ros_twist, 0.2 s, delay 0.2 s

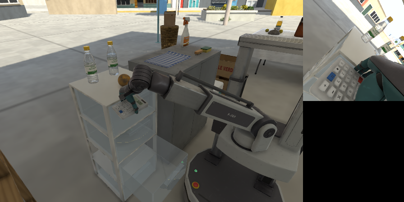R 449 -466 664, -16 -7 -98, -14 -99 10, 93, tips 15 -8 122, 21 101 120, 4 100 123, -12 101 121, -28 94 102. Camera 870 53 1093, -63 -57 -53, -66 75 -1

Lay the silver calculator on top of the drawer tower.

twist: {linear: {x: 0.035, y: -0.212, z: 0.098}, angular: {x: 0.10, y: 0.07, z: 0.67}}
gripper: {position: 0.079}
thumb: {thumb_x: 0.000, thumb_y: 0.000, thumb_z: 0.000}
index: {index_x: 0.000, index_y: 0.000, index_z: 0.000}
middle: {middle_x: 0.000, middle_y: 0.000, middle_z: 0.000}
ring: {ring_x: 0.000, ring_y: 0.000, ring_z: 0.000}
little: {little_x: 0.000, little_y: 0.000, little_z: 0.000}
